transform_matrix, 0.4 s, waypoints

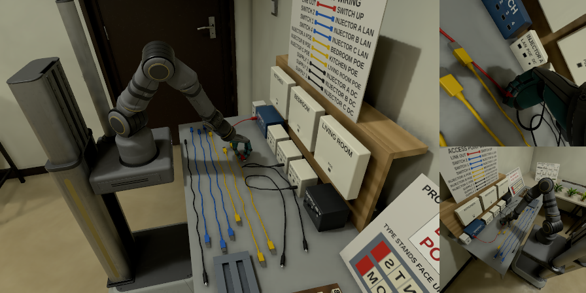R 455 7 771, 2 -13 -99, 99 12 0, 9, tips 13 28 104, 20 50 106, 6 50 105. Base. Camera 257 -866 1455, 10 81 -58, 98 -17 -7
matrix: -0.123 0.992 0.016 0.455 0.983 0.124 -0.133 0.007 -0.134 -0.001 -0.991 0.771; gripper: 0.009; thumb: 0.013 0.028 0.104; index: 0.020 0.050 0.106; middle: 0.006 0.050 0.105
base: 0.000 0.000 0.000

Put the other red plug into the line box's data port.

matrix: -0.302 0.952 0.042 0.461 0.944 0.305 -0.128 0.036 -0.135 0.001 -0.991 0.821; gripper: 0.000; thumb: 0.015 0.045 0.098; index: 0.018 0.040 0.102; middle: 0.005 0.042 0.102
